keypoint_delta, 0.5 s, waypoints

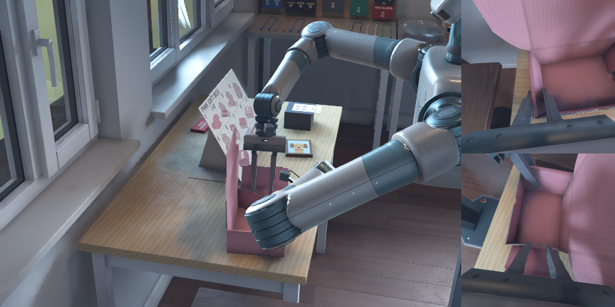R 101 922 1631, -5 95 -32, -99 -1 13, 42. L 107 962 1397, -54 84 8, 13 -1 99, 24. Base. Camera 1000, 0 44 90, 100 0 0

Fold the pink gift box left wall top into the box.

R500508501481500505525501500 L499502498497501474504500523 B500500501
